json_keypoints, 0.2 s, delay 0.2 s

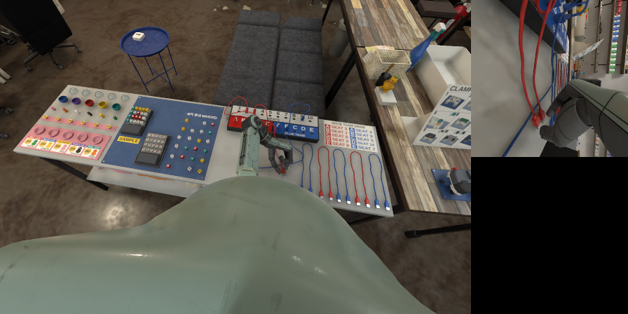R 511 -116 34, -67 -33 -67, 48 -88 -5, 11, tips 19 35 148, 20 78 150, 8 52 89, -13 48 80. Base. Camera 93 14 861, 45 11 -88, 23 -97 0
{"arm": {"points": [591.2, -77.3, 114.9, 503.8, -102.6, 35.1, 518.7, -130.0, 33.6], "thumb": [19.4, 34.7, 148.4], "index": [20.5, 77.8, 150.0], "middle": [8.4, 52.2, 89.0], "ring": [-13.4, 48.2, 79.5]}, "base": [0.0, 0.0, 0.000]}

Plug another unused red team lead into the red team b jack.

{"arm": {"points": [598.9, -46.9, 114.7, 514.9, -79.0, 33.9, 529.9, -106.3, 35.1], "index": [19.8, 78.4, 150.3], "ring": [-13.4, 48.1, 79.3]}, "base": [-0.2, 0.0, 0.000]}
